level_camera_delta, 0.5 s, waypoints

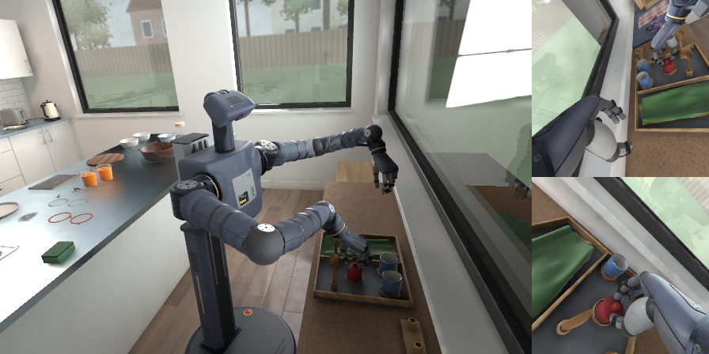R 252 685 889, 0 100 0, 99 0 -16, 25, tips 15 27 124, 24 67 125, 7 67 125, -10 40 66, -21 39 59. L 422 543 1162, 0 100 0, -25 0 97, 40, tips 15 -20 125, 24 -74 126, 6 -75 126, -10 -41 66, -21 -39 59. Base. Camera 768, -2 37 93, 100 7 0

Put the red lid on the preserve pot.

R495416493500502500522t500486500i500514500m500514500r500500500l500500499 L500500500500500500501t500500500i500500500m500500500r500500500l500500500 B500500500
